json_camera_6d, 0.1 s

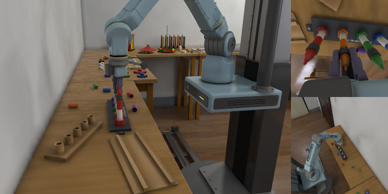R -92 -24 873, -1 95 31, -48 -27 83, 20. Base. Camera 361, 0 -95 -30
{"arm": {"position": [-0.092, -0.024, 0.873], "rotation": [-0.877, 0.139, -0.461, -0.481, -0.274, 0.833], "gripper": 0.020}, "base": [0.000, 0.000, 0.000]}

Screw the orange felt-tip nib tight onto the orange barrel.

{"arm": {"position": [-0.096, -0.021, 0.872], "rotation": [-1.000, 0.005, -0.022, -0.022, -0.300, 0.954], "gripper": 0.000}, "base": [0.000, 0.000, 0.000]}
